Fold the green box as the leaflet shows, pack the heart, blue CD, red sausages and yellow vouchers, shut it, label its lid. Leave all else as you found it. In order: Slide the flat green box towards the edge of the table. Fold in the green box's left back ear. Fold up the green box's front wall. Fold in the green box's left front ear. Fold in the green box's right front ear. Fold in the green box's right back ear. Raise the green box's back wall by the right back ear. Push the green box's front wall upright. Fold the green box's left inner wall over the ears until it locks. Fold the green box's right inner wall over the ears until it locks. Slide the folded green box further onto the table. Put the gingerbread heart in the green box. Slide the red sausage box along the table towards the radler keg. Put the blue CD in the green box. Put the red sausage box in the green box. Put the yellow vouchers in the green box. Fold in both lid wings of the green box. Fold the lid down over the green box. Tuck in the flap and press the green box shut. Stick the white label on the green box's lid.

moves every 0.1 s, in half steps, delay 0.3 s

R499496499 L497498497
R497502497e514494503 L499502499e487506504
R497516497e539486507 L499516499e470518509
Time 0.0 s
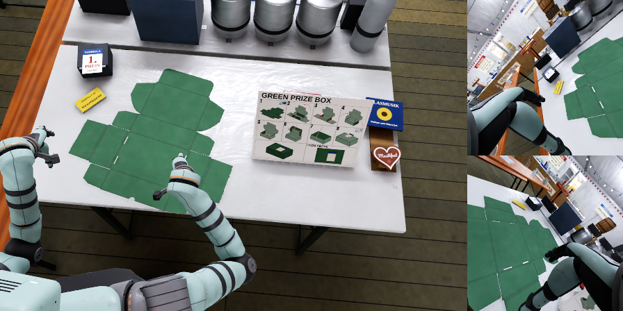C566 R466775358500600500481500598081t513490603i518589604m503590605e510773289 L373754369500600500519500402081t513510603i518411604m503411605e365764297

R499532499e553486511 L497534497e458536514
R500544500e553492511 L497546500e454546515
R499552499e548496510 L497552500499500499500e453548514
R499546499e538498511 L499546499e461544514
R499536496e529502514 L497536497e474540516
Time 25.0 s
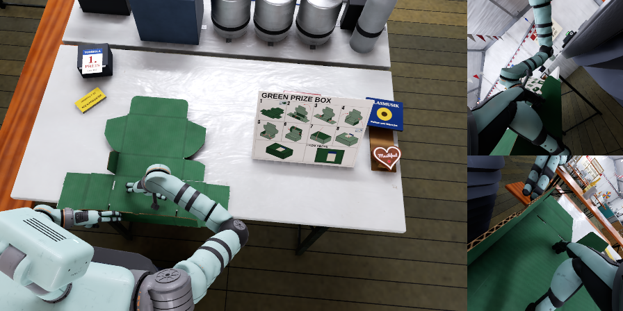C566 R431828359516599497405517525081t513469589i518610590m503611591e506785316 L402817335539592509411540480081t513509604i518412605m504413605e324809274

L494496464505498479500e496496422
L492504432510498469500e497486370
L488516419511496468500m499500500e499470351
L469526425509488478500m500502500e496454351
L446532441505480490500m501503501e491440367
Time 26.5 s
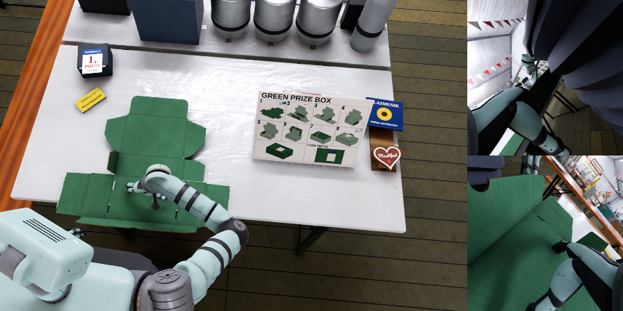C566 R431828359516599497405517525081t513469589i518610590m503611591e506784315 L372828317542587528428550452081t513509604i517412605m503412605e321784228

hold
Rm502490507 L500498503
hold
hold
hold
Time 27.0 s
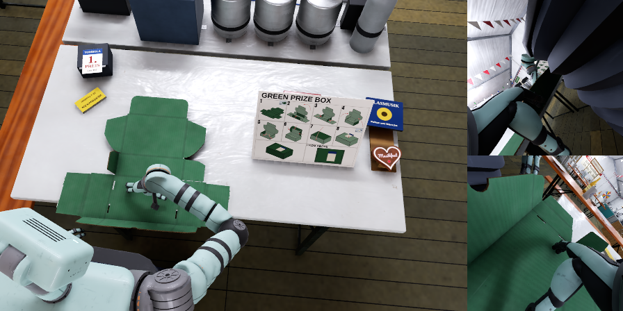C566 R431828359516599497405517525081t513469589i518610590m503611590e506784315 L372828317542587528428550452081t513509604i517412605m503412605e321784228

L504478528498504504500
L506460557495510507500
L506460571491516514500e441548604
L507466572489522521500e437546632
L511474568491524522500e439534646
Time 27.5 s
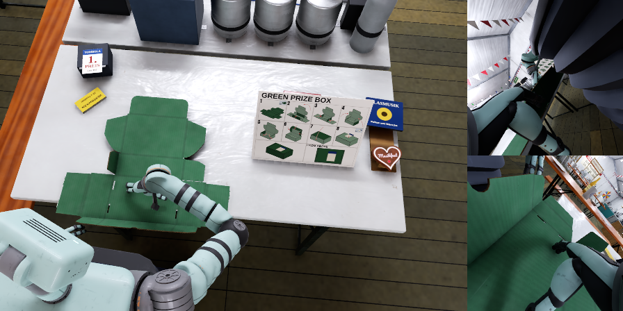C566 R431828358516599497405517525081t513469589i518610590m503611590e506784315 L373824323540588525425547454081t513509604i517412605m503413605e316788235

L517480560489524521500e451520648
L523484549492526521500m499498500e466508640
L527488538494528520500e479500631
L534490528495530518500m499498500e494496623
L542490519496530517500m500498500e507496614
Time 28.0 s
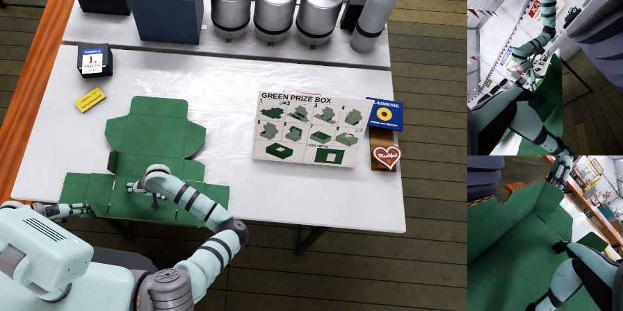C566 R431828359516599497405517525081t513469589i518610590m504610590e506784315 L376818340525596509408526470081t513509604i517412605m504414605e302796274

L555492498498528515500e522500591
L563498477498524510500e534510567
L558508457498514504500e536522518
Rm501491507 L549518447m500501500
L528514463
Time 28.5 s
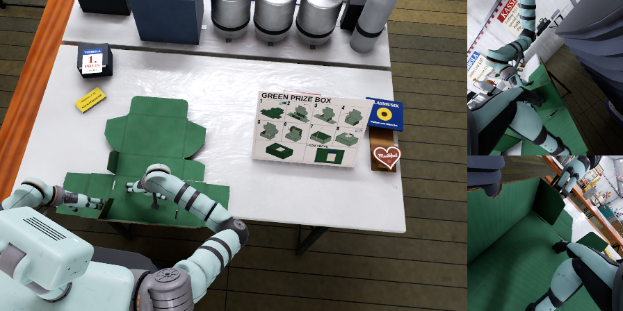C566 R431828359516599497405517525081t513469589i518610590m504610590e506784315 L388817342511599501401511495081t513509604i517414605m503411605e305796301

L503502492i501498500
L472484531
L447474560500496497500
L427482551500486494500i501499500e457472480
L424492529502476493500i500499500
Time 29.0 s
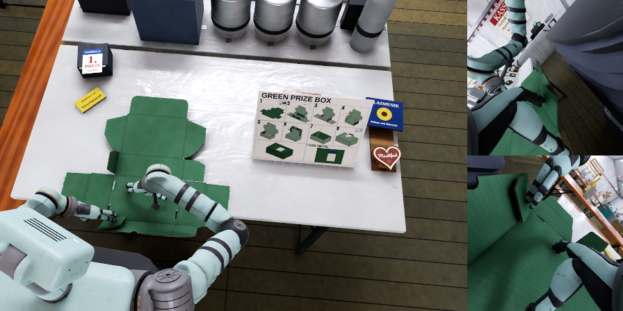C566 R431828359516599497405517525081t513469589i518610590m503611590e506784315 L392819337511599500401511497081t513509604i517413605m503412605e307798300

L446490528499470499500
Rm500490507 L476486536494468505500
L504488545493468510500
L524490546491466511500
L539488540491464511500e540516558
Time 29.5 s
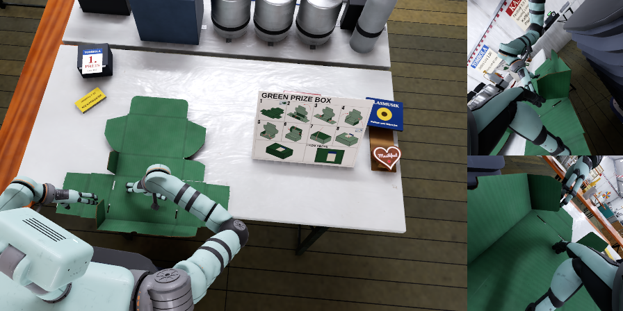C566 R431828358516599497405517525081t513469589i518610590m503611591e506784315 L378815348513599501404513475081t513509604i518413605m503412605e299793296

L551486532493466510500e551520559
L558484525494466511500e557514565
L560484521494464511500e562510568
Rm501491507 L561486520493464510500e568508565
L561486520491464508500e574504563
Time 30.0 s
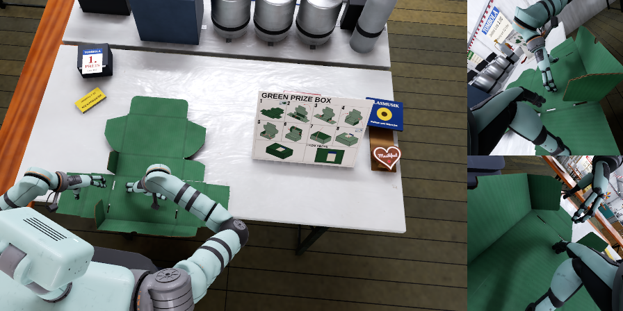C566 R431828359516599497405516525081t513469589i518610590m503610591e506784315 L388812358503600495417500445081t513509604i518413605m503412605e310796313

L559488517491464508500e574500554
L549496509491466511500e568500541
L530514489491466511500
L511530471491464508500
L499538460491464508500
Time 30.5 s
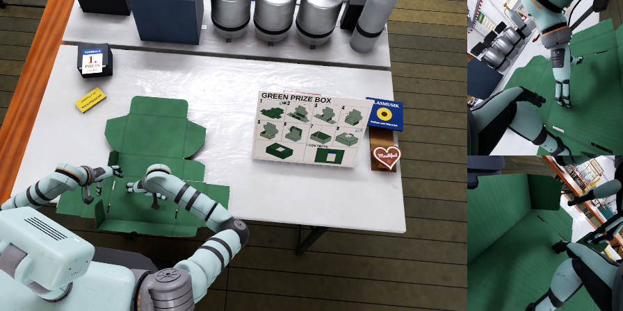C566 R431828359516599497405516525081t513469589i518610590m504611591e506785315 L404810363495599487440487421081t513509604i518413605m503412605e329796328

Rm501490507 L495542459493468510500
L497542470495478507500
L499538484497488503500
L499536496
R507514496 L497534500
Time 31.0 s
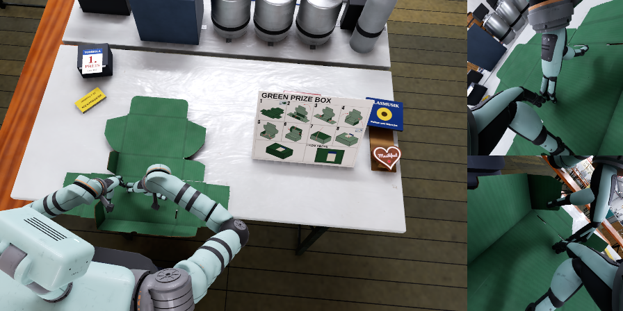C566 R431828359516599497405516525081t513469589i518610590m503611591e506785315 L405821354493597478467477408081t513509604i518413605m503412605e335802322

R522490488498502491500m501489507 L497522500499500501500
R539468478501506499500 L497520497
R562468467505512509500m501496501 Lm499497502
R581484455509514516500m499506495
R587496450510516520500m499509494 Li500498499m499495502
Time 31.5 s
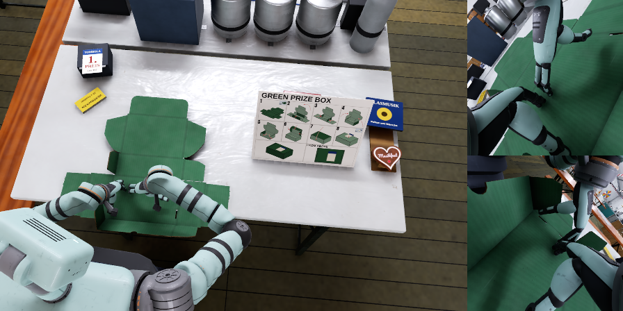C566 R435824356516599497405516527081t513469589i518610590m504602597e511783313 L405825354493598481469480407081t513509604i518414605m504415603e334803320

R586500448512516522500e572488366 Lm499494503
R586502448513516523500e560478358 Li500497499
R584504447515518525500e551462358 Lm499493503
R584504447515518525500e540450363
R583504445512518525500e528442374 Li500499500m499492502
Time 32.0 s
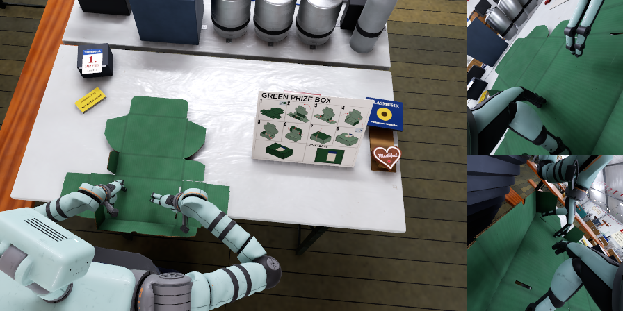C566 R457823343496600507409493542081t513469589i518610590m504610591e531779281 L405825354493598482469480407081t513509604i517415605m504415604e333803320

R583506445512518525500e511446379
R583510445513518523500e485474375 Li500501500m499492501
R583512445515518522500 Lm500491501
R579514444515518522500
R562522437512516519500 L496520498m500490501
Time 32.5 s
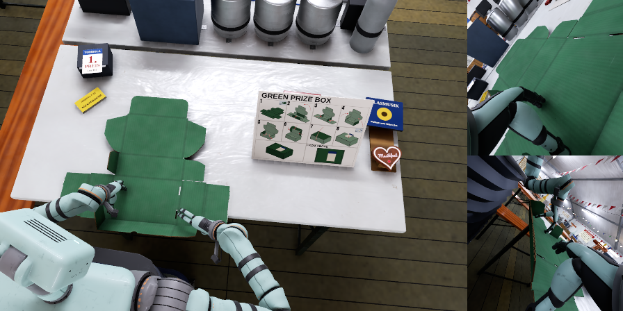C566 R479824328474594521422467553081t513469589i518610590m503610591e536767246 L405825353493598482469481407081t513509604i518412605m503415605e333803320

R542534431509514516500
R513546428
R489552434 Lm499490500
R486534461
R495512488 Lm500490499
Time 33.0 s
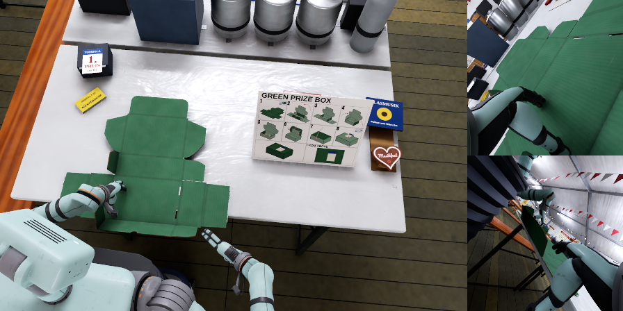C566 R493831310463586534436449558081t513469589i518610590m503610591e519774220 L405824353493598482469481407081t513509604i518413605m503413606e333803320

hold
hold
hold
Lm500490499
R497498506
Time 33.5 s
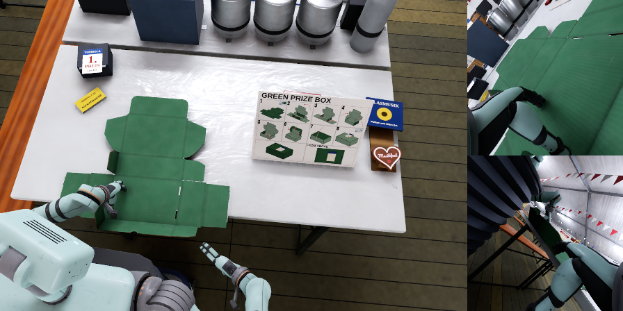C566 R491836305463586534436450558081t513469589i518610590m503610591e515775216 L405825353493598482469481407081t513509604i518413605m503413606e334803320

R498496507 Lm500490499
hold
R498498504 Lm500489500
hold
hold
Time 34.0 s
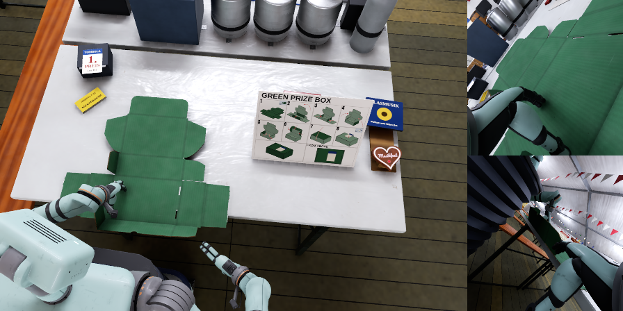C566 R491836305463587534436450558081t513469589i518610590m503610591e515775217 L405825353493598482469481407081t513509604i518413605m503413605e334803320

R453488514t500505505i500495504m500495504e500500500
R413476526t500510508i500489508m500489508e507500507
R433462543496494496500t500511509i500488509m500488509e538488533
R472452555491488490500t500508506i500489508m500488508
R494452568486482485500t500505503i500489507m500488507
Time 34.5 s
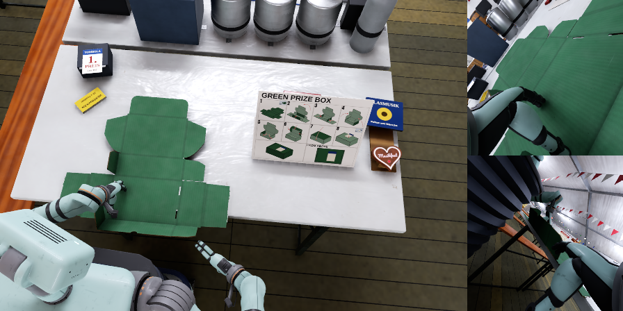C566 R482833308463587534436450558081t513473593i518606593m503606595e516775217 L405825353493598482470481407081t513509604i518413605m503413605e334803320

R498454572487476482500t500503502i500489506m500490505
R496460569488474481500t500504502i500494503m500496502
R487466563488474481500t500506503i500496502m500498500
R479472554488474481500t500508504i500498501
R474476546491474481500t500502500i500497501m500498500 Lm500488499
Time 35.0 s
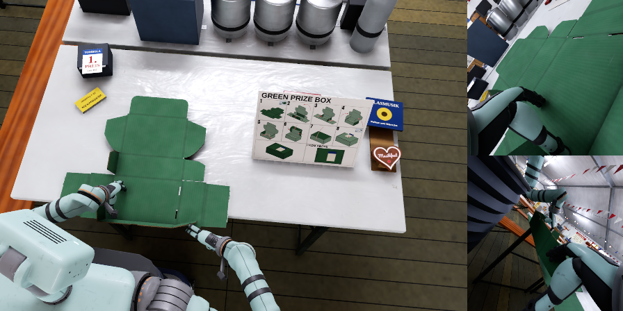C566 R478822324472594518420466549081t513483600i518589604m504588605e537764244 L405825353493598482470481407081t513509604i518413605m503413605e333803320

R464478538494472484500t500516503i500486504m500494501
R453482529495470486500t500501500i501500500m499502500 Lm500487499
R437490512496472487500t500502501i500503499
R427500491496478490500m499507499
R430514474499488496500
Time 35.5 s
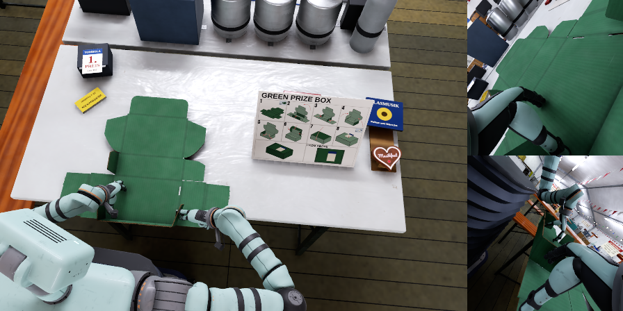C566 R472817333484599506406483531077t513493603i518582607m504582606e541762266 L405825353493598482469481407081t513509604i518413605m503413605e333803320

R443526465500496500500i501506498m500501500
R466518475m501499500 Lm500486499
R492502497i501505498
R527480527m500499500
R559464549499504501500i501505498
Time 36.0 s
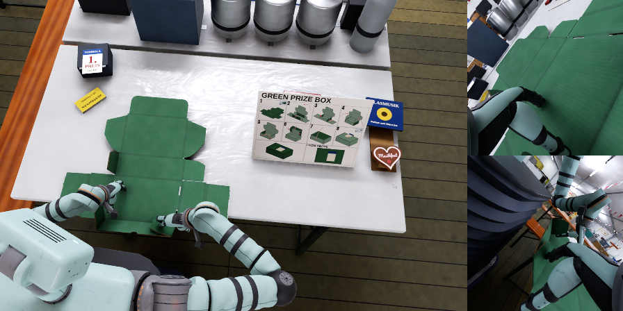C566 R456820328490599503402489518081t513492604i517586605m503589605e536771277 L405825353493598482469481407081t513509604i518413605m504413605e333803320

R578474540500516506500
R583490522500524508500i500502499 Lm500486499
R571494521493526507500i500501500 L497520500
R552494533483524505500 Lm499485498
R531496542477524505500
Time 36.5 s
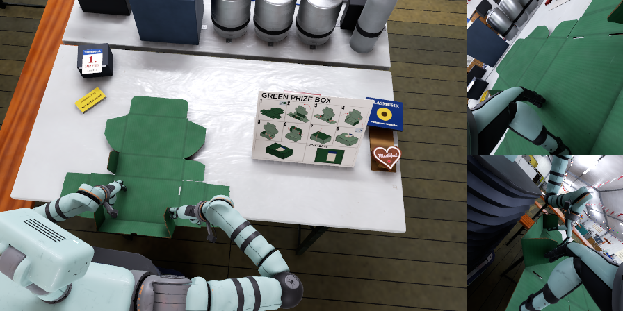C566 R471815335486599503405485528081t513492604i518587605m503588605e541761272 L405825353493598482469481407081t513509604i518413605m504413605e333803320

R515498546474526505500
R507498546474526505500
R508498544474526505500 Lm500485498
R508498544474526505500
R507498543476526506500
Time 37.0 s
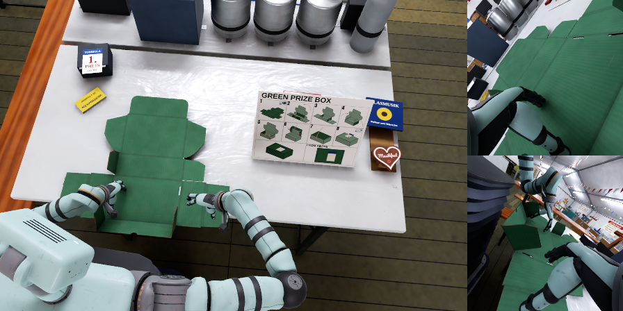C566 R479814345479597487415489552081t513492604i518588605m503588605e541760278 L405825353493598482469481407081t513509604i518413605m503413605e333803320

R508498544476526506500
R508498544473528506500 Lm500484498
R507498543473528506500 L497520500492500500500
R508498544474526505500 L497522500496500498500
R508498544474526505500 L496522498506500497500
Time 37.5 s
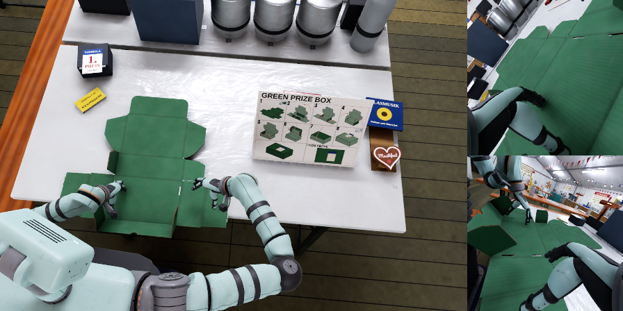C566 R482814356468590470432500573081t513492604i518588605m503588605e538761287 L405825353493598482469481407081t513509604i518413605m503413605e333803320

R508500541474526505500 L494524497514500495500
R508500541476526506500 L494522497517502492500
R510498540476526506500 L493520495519502494500
R508498539474526505500 L495512494521500494500m500497499
R507498534476526503500 L496504493523500495500m500504500
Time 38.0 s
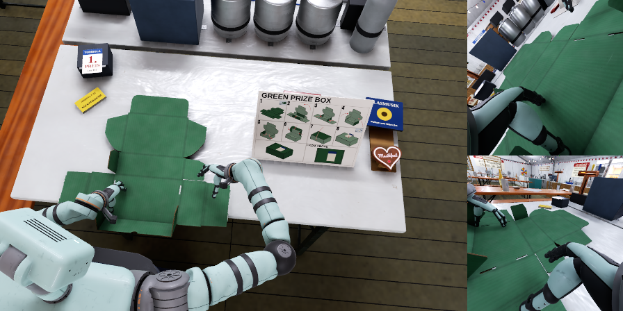C566 R484813367454578458451517586081t513492604i518588605m503588605e535761297 L405827353498600497469497405081t513509604i518413605m504401604e328803317

R506504530479524503500 L498504491526502498500m500512502
R503514527481520503500 L498504491526502498500m500513502
R496532517 L497504494517500498500i500501501e487496501
R486546505497504500500 L496508498504500499500t500492502i500506502m500508501
R463532501 L497510503490500501500t501485503i500511503m500508501
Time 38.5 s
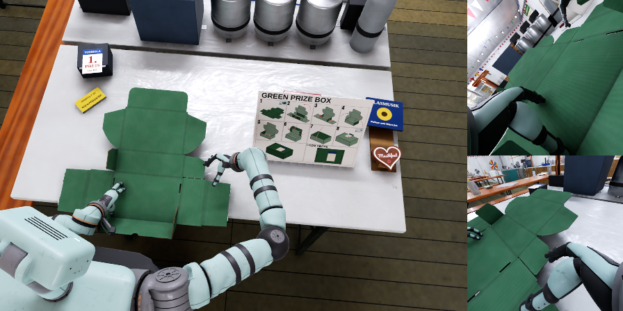C566 R486815376441566454470535589081t513492604i518588605m503588605e530762306 L405827352502598520469520407081t512509604i518413604m504406604e323803313

R448510502503500500500 L497510506477500502500t501475503i500516503m500511501
R458498498507498507500i499500500 L498510507472500502500t501471503i500515502m500513501
R478496493509496513500 L497510508470500503500t501480503i500507501m500508501
R489494491512494516500 L498510507470500506500t501490502i500501501m500501501e522500518
R492496488513494518500m504497502 L500506506471502510500t500497500i500497499m500497500
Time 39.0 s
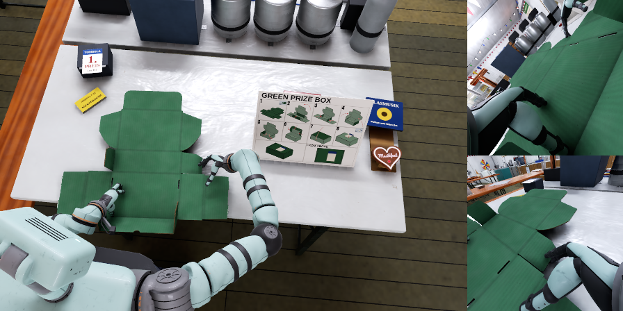C566 R479822378439565455472535589081t513492604i518588605m500589604e527766308 L405827352501599510469510405074t512505605i517421607m503415605e324803314

R491498487512494519500i501500500m506496502 L500508506470502511500t500508499i501494499m501495500
R489496488512494519500m507495502 L500510506468502510500t500516497i501486497m501491500
R485496487515492525500m508494502 L499512501477500508500i502483495m501489500
R481496485516490529500m508493502 Li503482495m501488500
R471490483506492530500m507494503 Li503482494m501488500
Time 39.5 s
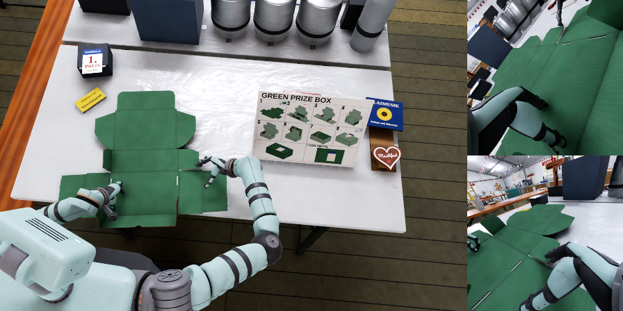C566 R479820376430561462466518592081t513492604i518587605m499591604e528772302 L405825353494598483469482407065t513500606i516424608m503420605e333804318

R468478489495498529500m504496502e481534491 L497518500493502501500i502487495m502486500
R459474494489500526500i499501500e475536496 Lm501485500
R446480498491496519500m502500500e473532503 Li500496498m501483500
R436494504501490501500m503501500 Li499505502m501481500
R433510510512486486500m505503500 L497516500i499508503m502480499
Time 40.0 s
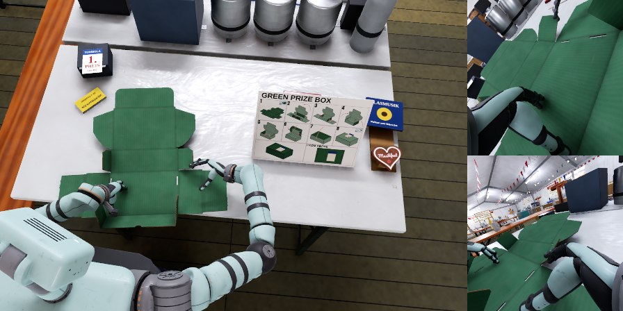C566 R473817373418544463462506592081t513492604i520586605m505584606e525779298 L405825353493598481470480407081t513508604i519406602m503419604e334804319

R443524509518484478500i490498501m505506500 Li499507503m502479499
R454534507517484474500i486494502m505509500 Lm502478498
R464546508515486472500i483490504m503512499 Lm502478498
R473556509512488475500i480486505m503515499 Lm502478497
R490548509505494482500i478483506m501517498 Li500501500
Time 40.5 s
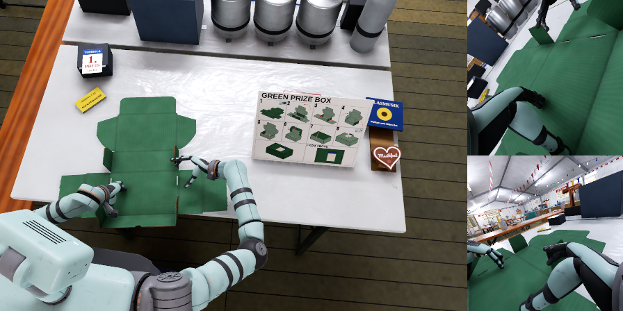C566 R459815375424553462454498589081t513492604i532596601m506578606e519784302 L405825353493598481470480407081t513508604i518411604m504417605e334804319

R501510510497500494500i497498500m500511498 Lm501481497
R514480501488506508500i501505498m498502499 Lm500484497
R526462493481510520500i505508498 Lm500487498
R533464491476512524500i503507498m496497500 Lm500488498
R537474493475514526500m497497501 Lm500490499
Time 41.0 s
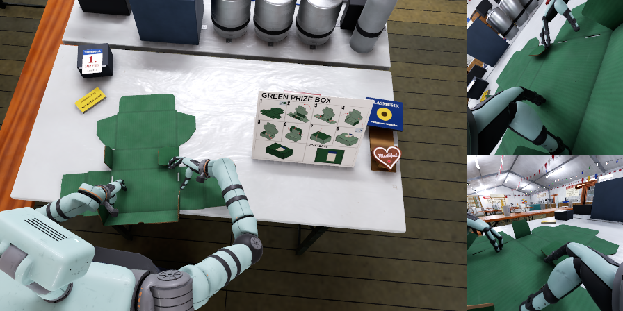C566 R455823376434564462448497585081t513492604i514580607m509592605e516785305 L405825353493598482470481407081t513508604i518413605m504408604e334804319

R550482492476516524500 Lm500492499
R560484491479514522500 Lm500493500
R560490491485508514500e506504480 Lm500493500
R550492495e499508487 Lm500494500
R527496500 Lm500495501
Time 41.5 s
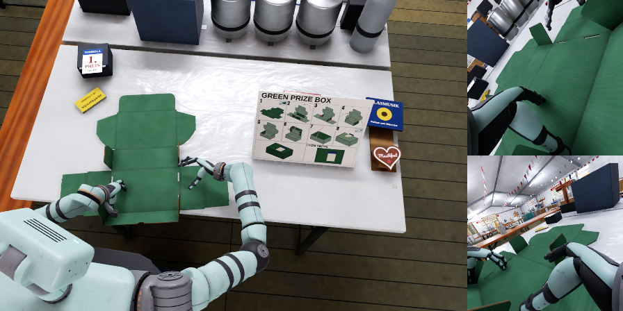C566 R466815373417539461459505591081t513492604i517584606m504588605e520784300 L405825353494598482470481407081t513509604i518413605m504407604e334804319

R507498502 Lm500496501
Lm500497501
Lm500497501
Lm500498501
Lm500499502
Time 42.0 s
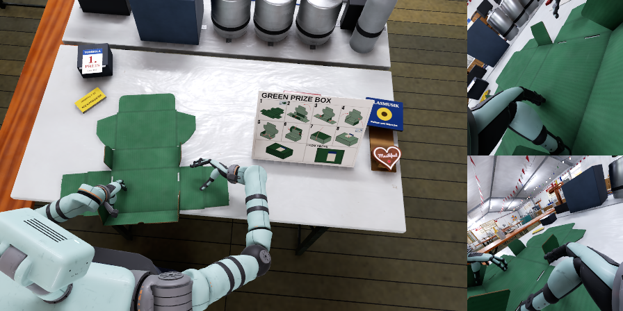C566 R475813372415534461461508592081t513492604i517584606m504588605e522784297 L405825353494598482470481407081t513509604i518413605m504408605e334804319

R497498500
Lm500500502
R497500500 Lm500501502
hold
Lm500502502
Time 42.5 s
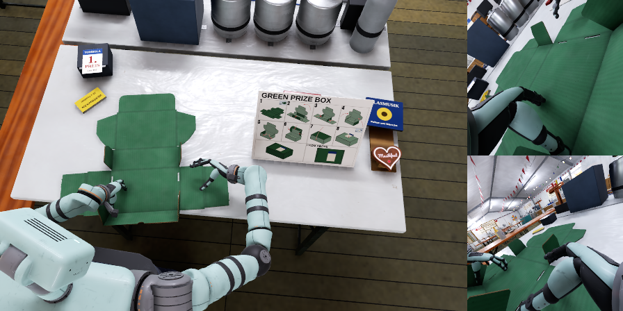C566 R475813372415534461461508592081t513492604i517584606m504588605e522784297 L405825354494598482470481407081t513509604i518413605m504409605e334804319

hold
R500486500502500496500 Lm500503502
R504468502506498486500 Lm500503503
R508468506509496478500 Lm500504503
R509484510512494472500
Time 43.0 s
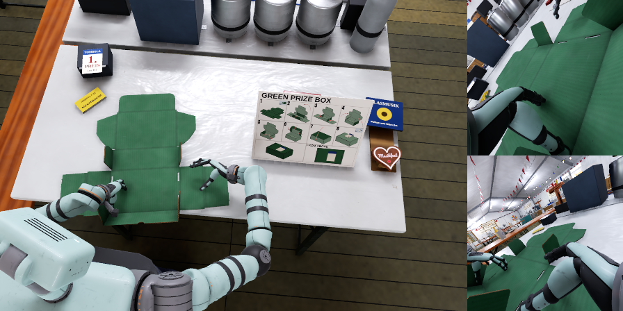C566 R475813372415535461461508592081t513492604i517585606m504588605e522784296 L405825354494598482470481407081t513509604i518413605m504409604e334804319

R508500512513492469500 Lm500505503
R508506512513494469500 Lm500506503
R509508513514494468500
R508510512514494468500 Lm500507503
R508508512514494468500
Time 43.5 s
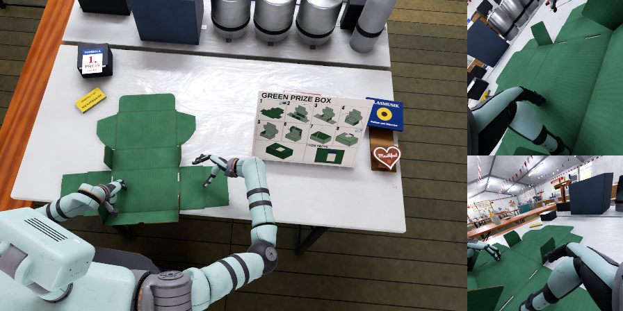C566 R478810374429560462458508591081t513492604i517585606m504588605e526777298 L405825354494598482470481407081t513509604i518413605m504410605e334804319

R508508512513494469500
R507508510513494469500 Lm500508503
R508508512514494468500
R507510510514494468500 Lm499509503
R507510510514494468500
